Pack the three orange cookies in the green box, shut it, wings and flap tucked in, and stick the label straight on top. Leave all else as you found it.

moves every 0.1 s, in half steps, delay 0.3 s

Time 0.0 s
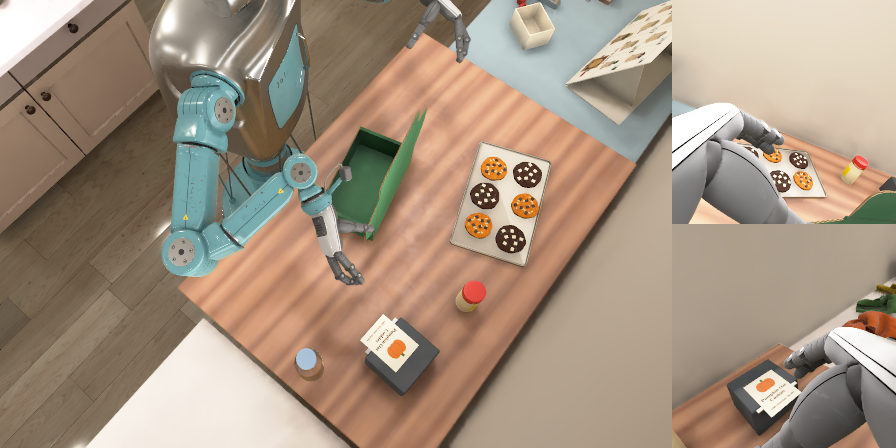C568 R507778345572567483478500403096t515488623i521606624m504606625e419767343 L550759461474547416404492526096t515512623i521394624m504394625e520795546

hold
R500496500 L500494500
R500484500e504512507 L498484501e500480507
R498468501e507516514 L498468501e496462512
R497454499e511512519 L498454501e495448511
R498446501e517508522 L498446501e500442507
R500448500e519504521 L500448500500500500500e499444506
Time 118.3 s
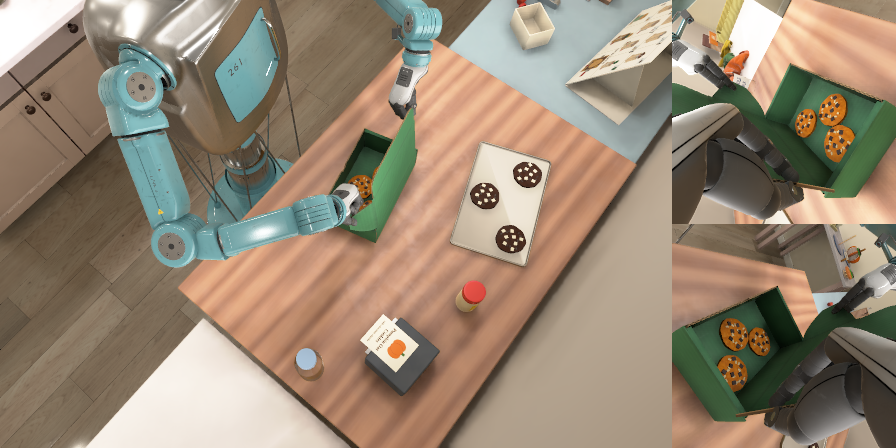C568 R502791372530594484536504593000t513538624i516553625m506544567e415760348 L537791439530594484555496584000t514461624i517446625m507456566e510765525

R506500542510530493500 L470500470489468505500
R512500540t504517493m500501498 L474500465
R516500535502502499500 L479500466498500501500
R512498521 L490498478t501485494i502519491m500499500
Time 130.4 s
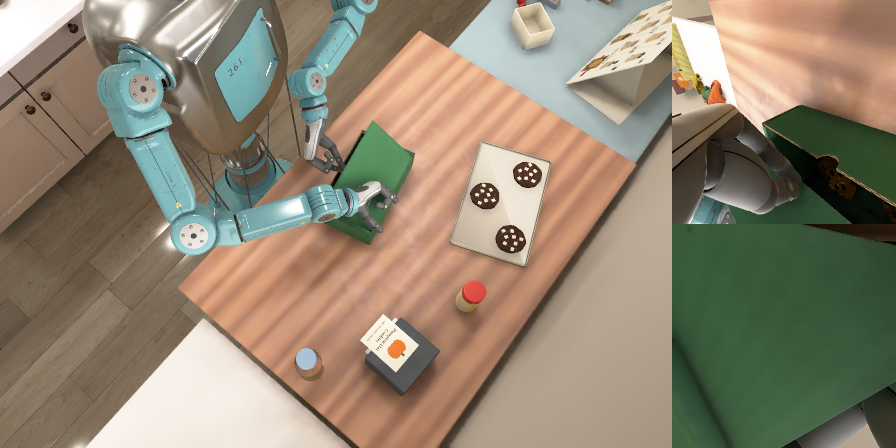C568 R524818385560574469546500589048t515504624i516590625m506544574e418771358 L495809413573556461562470573000t511457623i517449625m506456569e505772512

R495510503491498482500 L498504504487490506500t501499499i500503499
R496510501494500492500t501501500 Li500502500m500500501
Ri501500500 L502498499498498501500
Rt502501500i501499500 Li500503499
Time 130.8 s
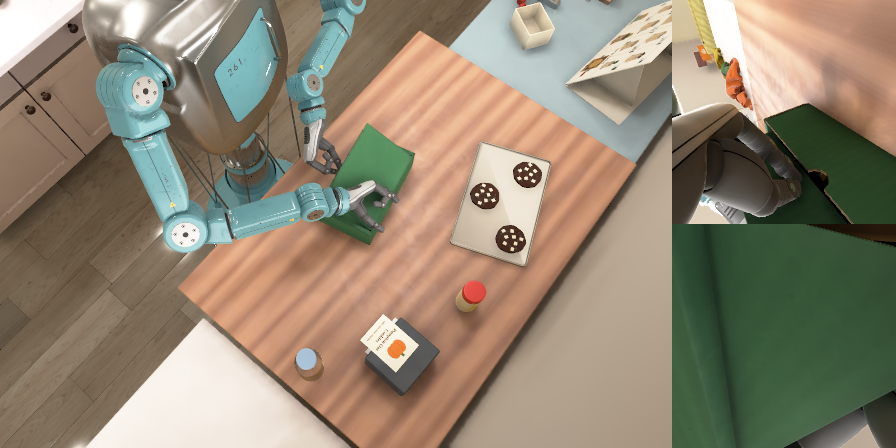C568 R524817385573557463546500589048t514504624i515590626m506544574e412775361 L493813413573556461554487583000t514457623i519448625m506456567e498778518

R496510501498500497500 Lt501492497i502511496
Lt501485493i502518491m500499499
R496512501498500497500t503500500i501499499 L496498505495496503500t501489495i502513494m500500497
R496512501497500495500 L487496513491492511500t500498499i501503499
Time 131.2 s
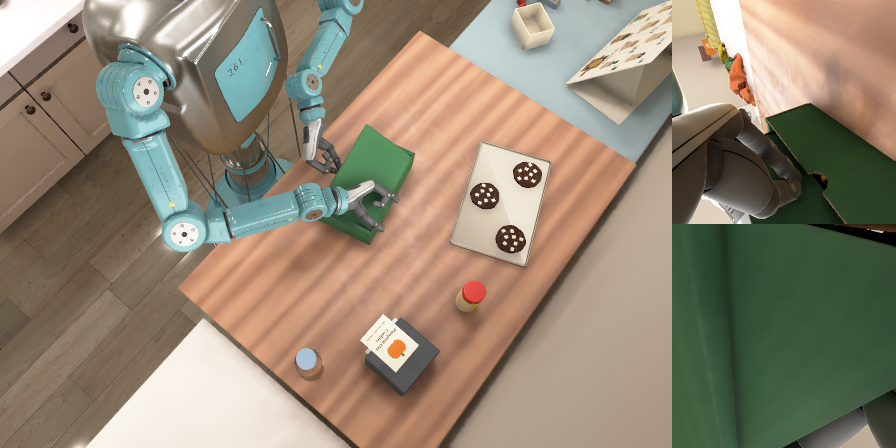C568 R524817385574556462546500589047t514505624i515590626m506544574e411776362 L493813413573556461553488584000t514457622i519447626m506457568e496779519

R496512501494500492500 L488480518492488517500t502502500i502499500m500500497
R497510502493500490500 L496460519496488522500t500503501i496498501m500499500
R496510501495500489500t502499500 L513446513502492525500m500500502
R496510501496500491500 L535438506511498527500
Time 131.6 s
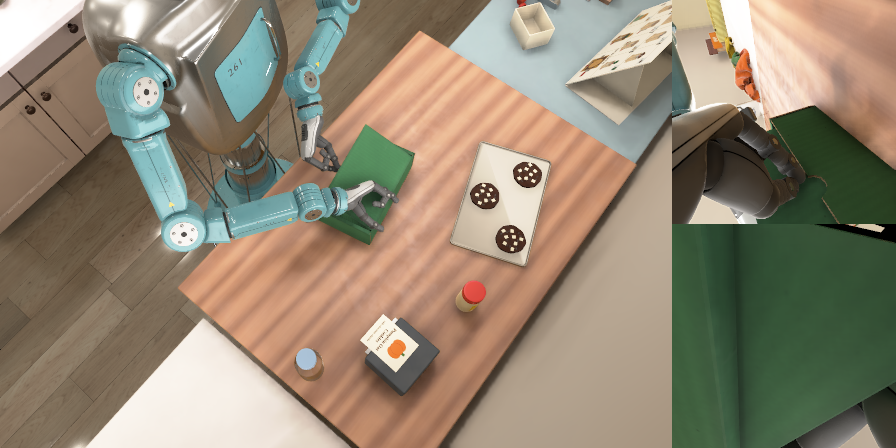C568 R523817385575554461546500589046t516505624i515589625m506544574e410777362 L492812415572559462550494586000t513455621i522449625m506456565e494780521

R497510499496500493500 L545464496515500526500t501508500i500499500m500501509
L543506493514500524500t501500498i501507497m500500506
R497508499i501501501 L529534493511500519500t502492495i502514493m500500501
R498506501 L512544499508500516500t502487495i501516492m500500497
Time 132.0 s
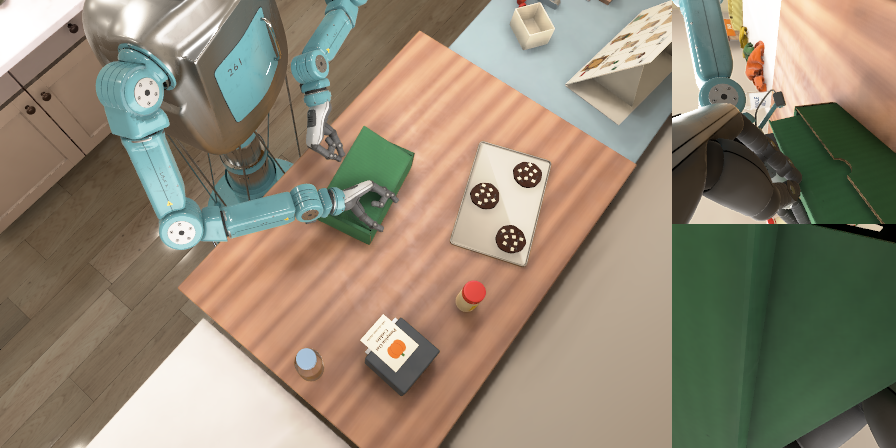C568 R523817385578549460546500589047t517504624i515588625m506544574e408778364 L496801418562572467547500588000t513458622i519447626m506456567e500776522

R498500501 L501544502505500511500t502493498i500507497m500500497
R500494500 L497538502504500509500t501503501i498497501m500500497
R499490498 L498532501504500507500t503506502i501495503m500500497
R499486498t499500501 L496526501503500505500i499495502m500500497
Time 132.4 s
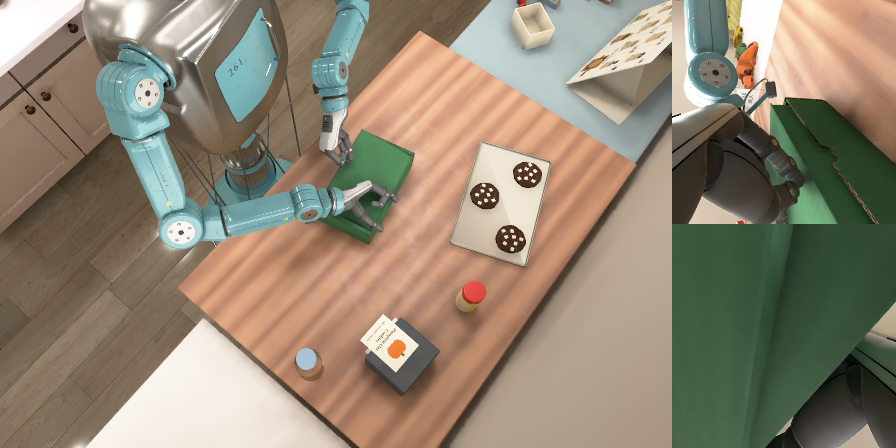C568 R523817385578548460546500589047t517504624i515590625m506544574e408779365 L500807417552581473547500588000t513459620i521454623m506457570e505772520

R500478500t497500500 L498506501504500507500m500499499
R500466500501500502500t497502500i499501500 L502480503504500509500t501498500i501502499m500499501
R497456492494496506500t498507500i499495500 L521464506502502518500i500500499m500500502
R493454483485490510500t499511500i499490500 L542462508499506527500t501501501i499492501m500501505
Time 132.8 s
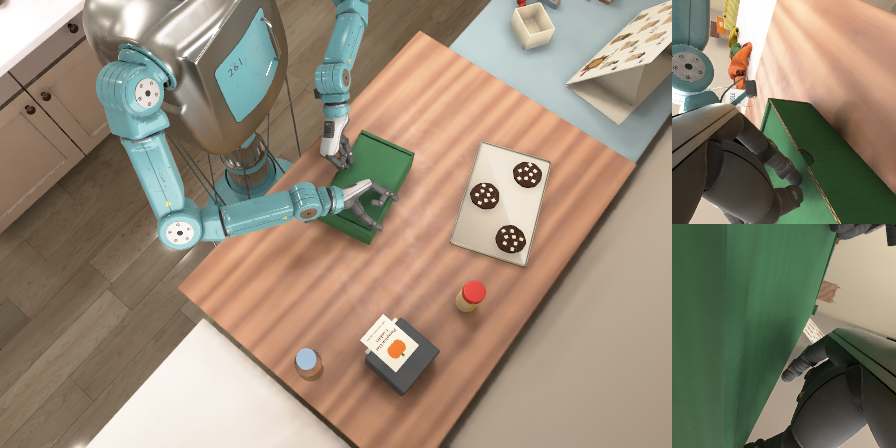C568 R523815385578547460546501589048t517504625i516590626m506544574e407779364 L499814418547585475547500588000t513464622i519450626m506457566e504773520

R489458476476486511500t500511500 L560470511495508532500t500506501i498484502m500500506
R486466471471484514500t500499500i500500499 L567480510489510534500i498482502m500500506
R483470471470482516500t501505499i501495499m500500499 L568486512487510535500i498489500
R483470468470482516500t500501500i500497500m499500500 L570486511487508535500t501501501
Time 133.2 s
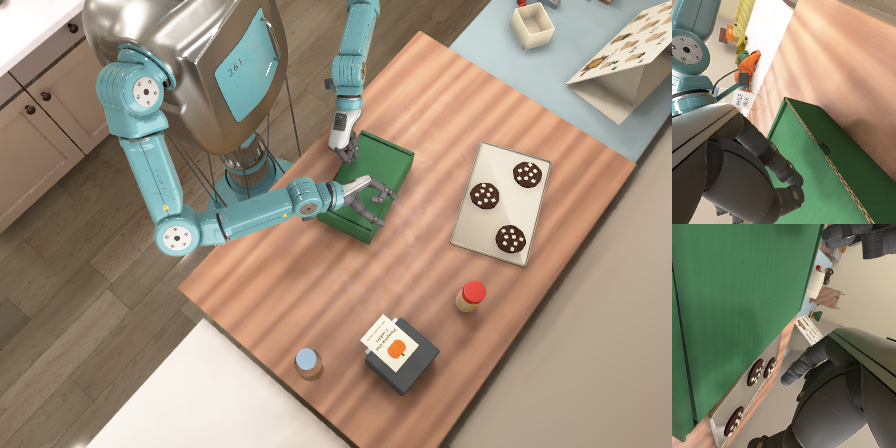C568 R522806383578548460541509591037t515511625i515583626m506544574e408774359 L504808419533591475549506587000t514464623i519451625m506457569e509767521

R486474471473484513500t500503500i500495500 L563486508489506531500i498500500
R489478476478488510500t500504500i500495500m500500501 L549490506492506527500i499501500
R493488486486492507500t500499500i500499500 L528494503493506519500
Rt500504500i500496500m501500500 L511498502
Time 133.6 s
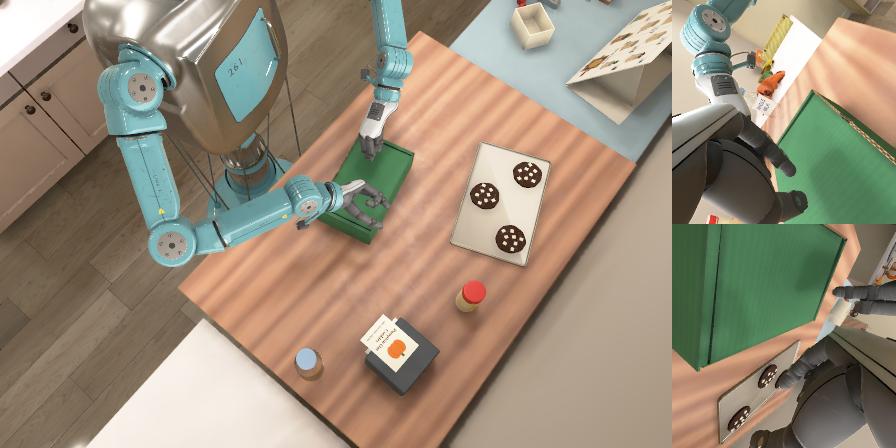C568 R519799376578547459528533590030t515515624i515579625m506544574e410763349 L518805421509594466550525583008t514469624i517437626m506456574e515758526

Rt500499500i500501500 Lt500499500i499500499
hold
Rt500501500i500499500
R498502489497496507500t500507500i500493500
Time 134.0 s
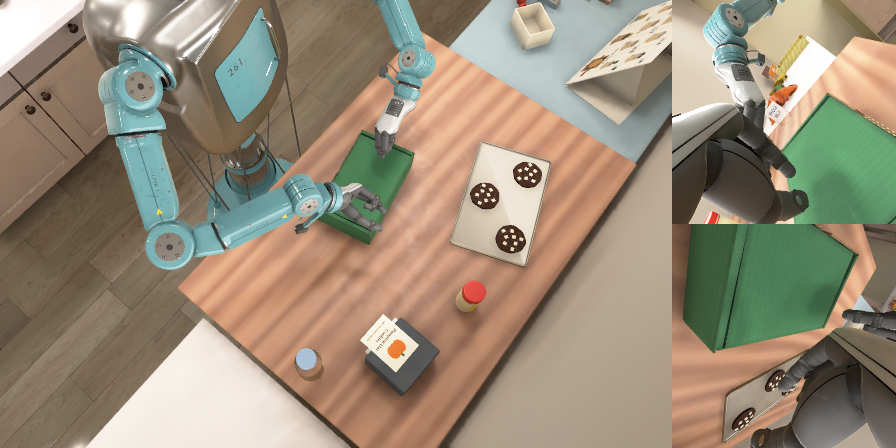C568 R517797374578547458522542588027t515517624i515575625m506543574e411758345 L523804422498592462549534580007t515469624i516437626m506456574e515759524

R495506474493492514500t500512500i500488500
R494510458487488521500t500502500i500499500
R493514450483486526500t500506499i500495499m500500499
R492514445482484527500t500502500i500497500m499500500
R491516446479486526500t500504500
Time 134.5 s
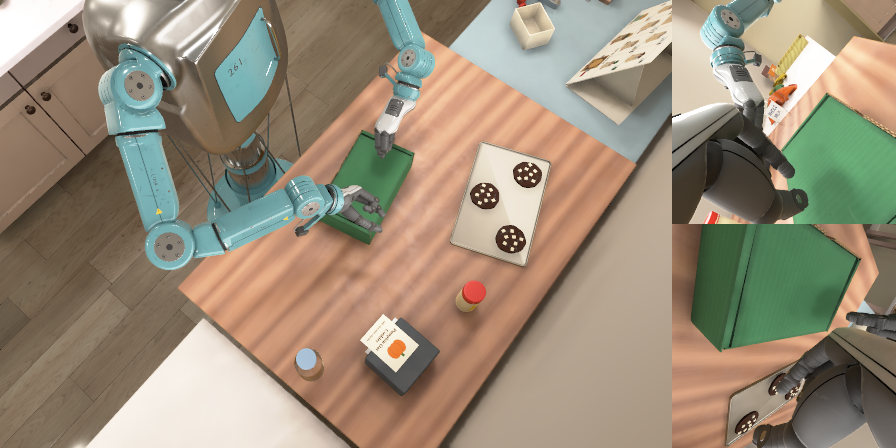C568 R517797371577550459517545588019t515523624i515570625m507543574e412755344 L523804422498593462549534580006t515468624i515438625m506456574e515759524

R489518445476486526500t500503500
R491518443475486524500t500504499i500496499
R489518440473488521500t500499500i500499500
R488520438470490520500t500501500i500498500
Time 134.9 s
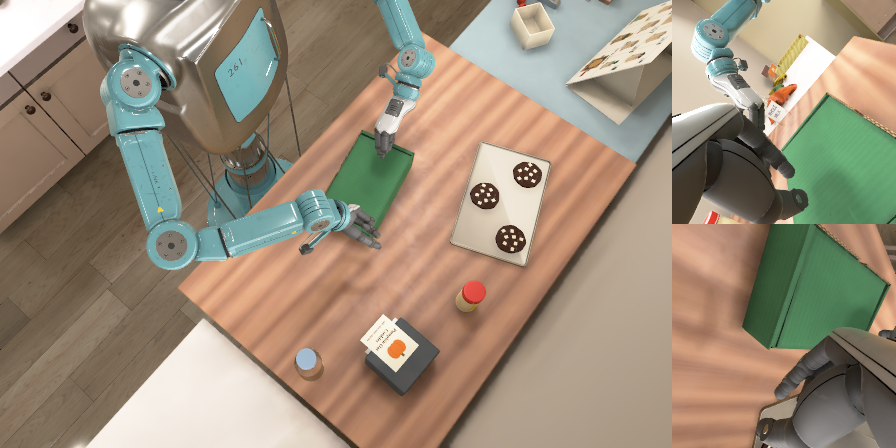C568 R515801360571558460499558582012t515527624i515566625m506543574e416749342 L523804422498593462549534580006t515468624i515438625m506456574e515759524

R489522437468490517500t500505499i500494499m500500499
R488524436468490514500t500499500i499500500
R487524434466490511500t500500501m500500501
R486524432464492507500
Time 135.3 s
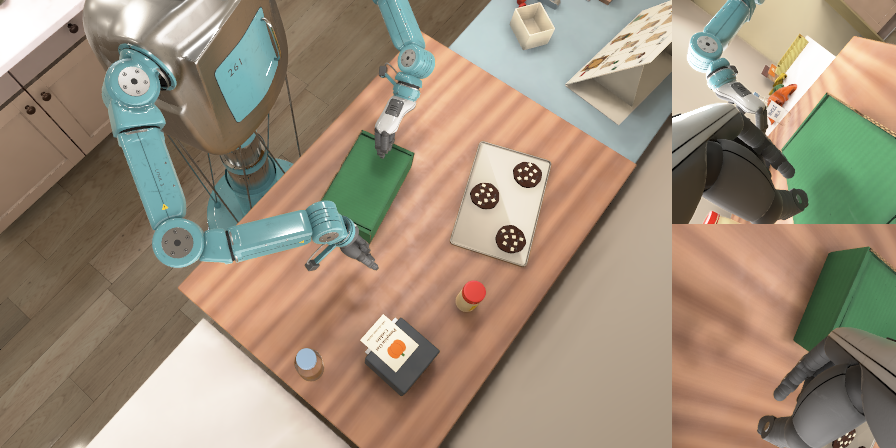C568 R512805348566560455482571568010t515529624i516564625m506543574e420746341 L523804422498593462549534580006t515468624i515438625m506456574e515759524

R483526432463494503500i500502500
R484526429464494497500
R486524440471494496500
R491518453478496496500
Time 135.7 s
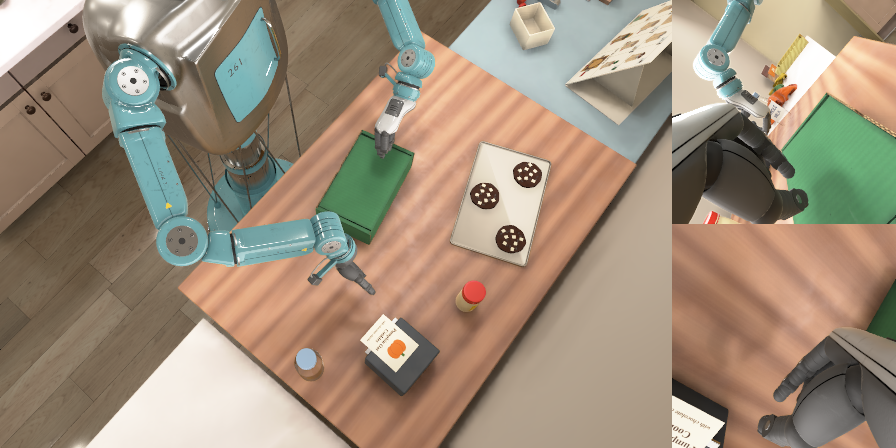C568 R510809335565555447472582550009t515529624i515563625m506543574e421746342 L523804422498593462549534580006t515468624i515438625m506456574e515759524

R494512473488498496500
L500500500
R499500498
hold
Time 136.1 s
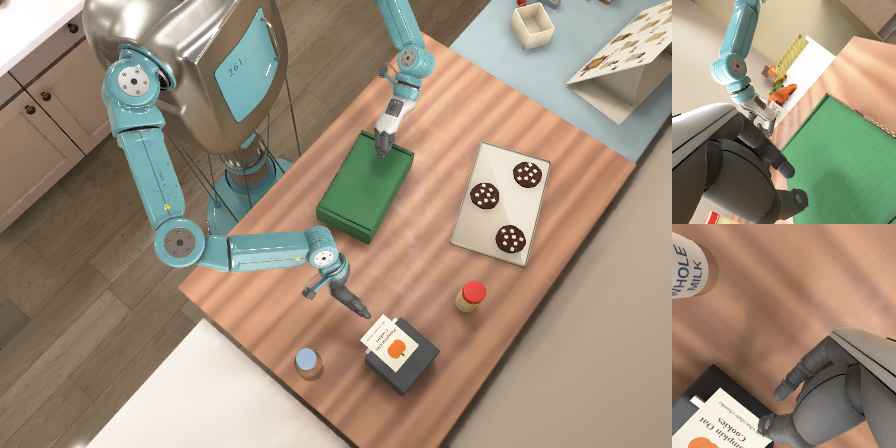C568 R507814322568541439471591529009t515530625i515564625m506543575e418748342 L523804422498593462549534580006t515468624i515438625m506456574e515759524

hold
R507502496
R516506487
R523506480
R526506478t500503499
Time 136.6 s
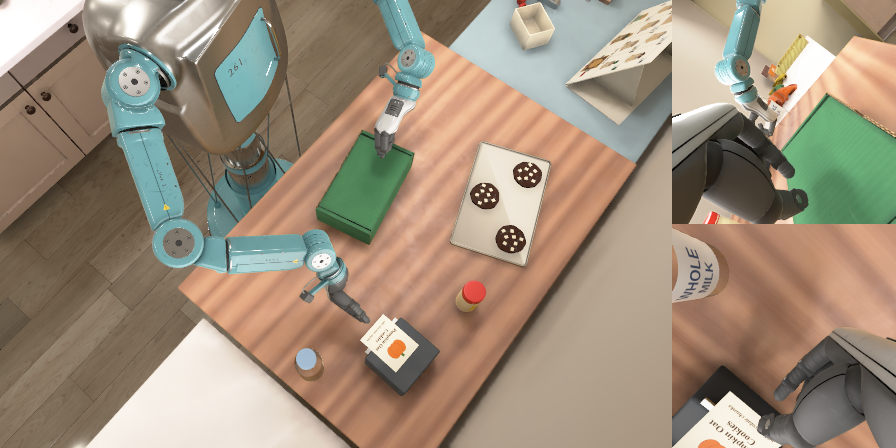C568 R507815319569538438472593526009t515530625i515564625m506543575e417748342 L523804422498593462549534580006t515468624i515438625m506456574e515759524

R524506479t500507499i500496500
R521504481t500506500
R513502487
Rt500503500i501496500
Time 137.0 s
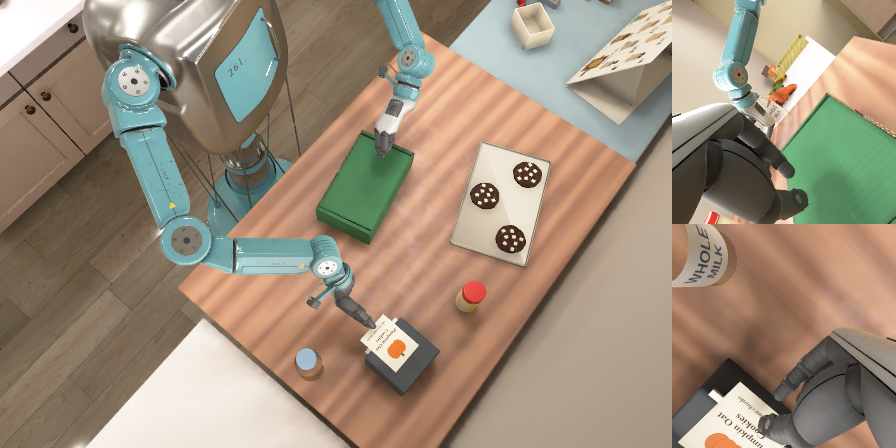C568 R510816316569538438472593526009t515530625i515564625m506543575e422749343 L523804422498593462549534580006t515468624i515438625m506456574e515759524

Rt500505500i501496500
Ri500496500
Rt500504500i500496500
Rt500504500i500496500
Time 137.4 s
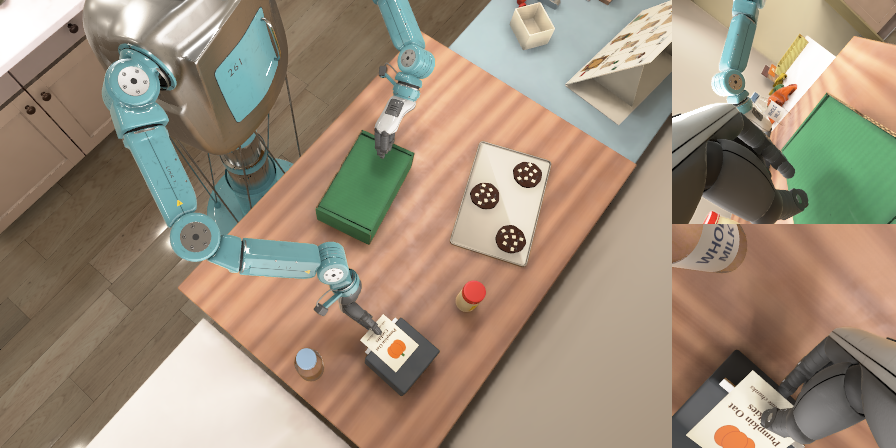C568 R514816313569538438472593526000t515536625i516560625m506543575e425749345 L523804422498593462549534580006t515468624i515438625m506456574e515759524

Ri501496500
Rt500501500i501496500
Rt500506498i501495498m500500499
Rt500511496i501491496m500500497
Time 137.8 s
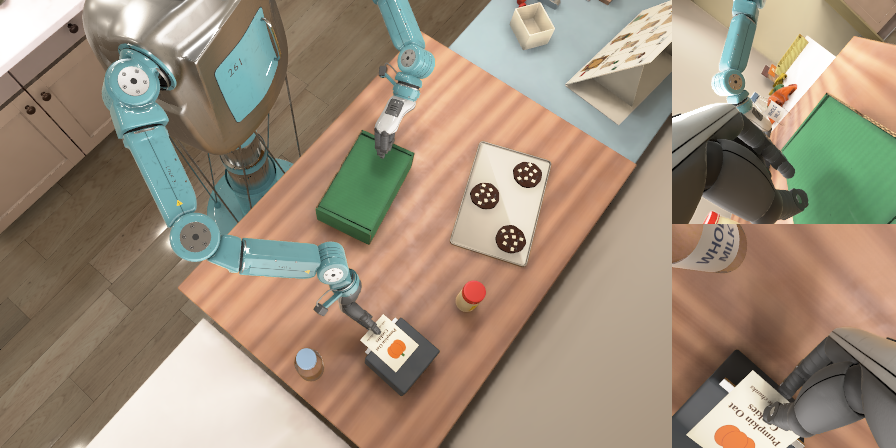C568 R514816313569538438472593526000t516540625i516555626m506543575e425749345 L523804422498593462549534580006t515468624i515438625m506456574e515759524

R498498501t501515494i502489495
R495494503m500500497
R493490507i502488495m500500497
R488486511m501500497
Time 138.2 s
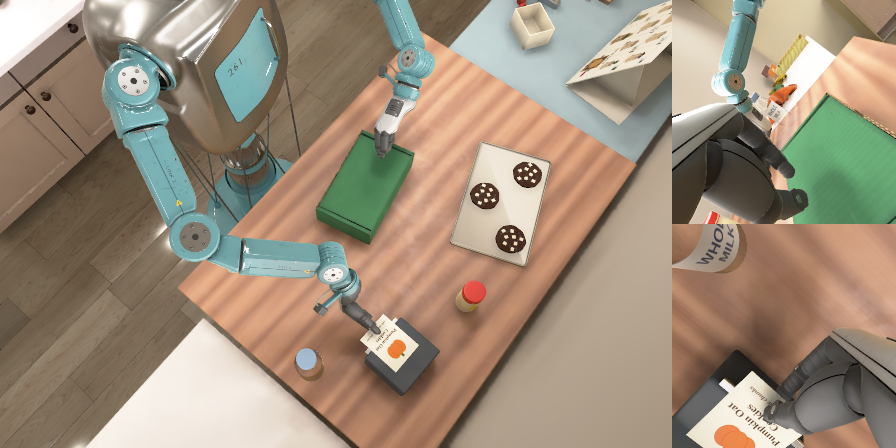C568 R514816313569538438472593526000t515542625i517553625m506543574e425749345 L523804422498593462549534580006t515468624i515438625m506456574e515759524

R486476512m501500497
R488466511t502513495m500500497
R486456514
R482448517m500500497
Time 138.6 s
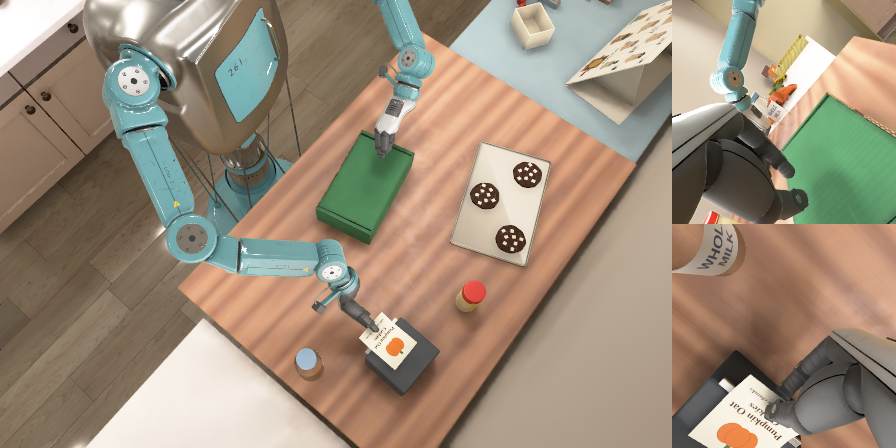C568 R512814314568538438472593526000t515543624i517553625m506543570e423748344 L523804422498593462549534580006t515468624i515438625m506456574e515759524

R482452517
R486464512m500500497
R494480506
R499492503
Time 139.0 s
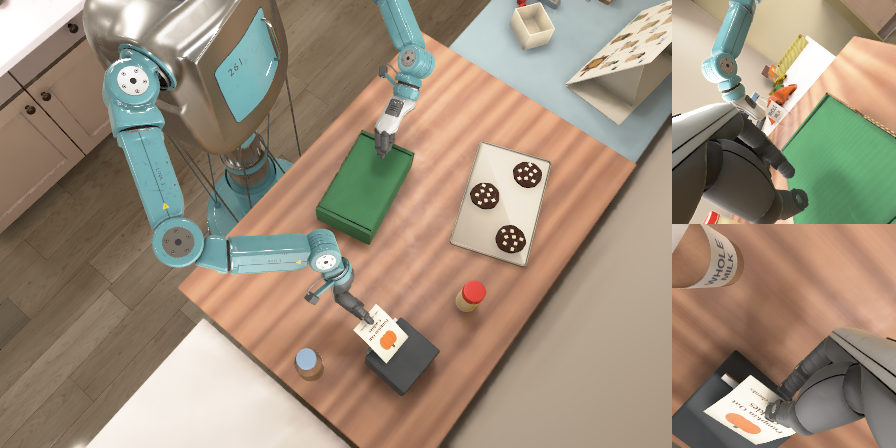C568 R509806317569538438472593526000t515543624i517553625m506544567e418744340 L523804422498593462549534580006t515468624i515438625m506456574e515759524

Ri502489496m500501499
hold
hold
R499500510t502511496i501491496m500501499
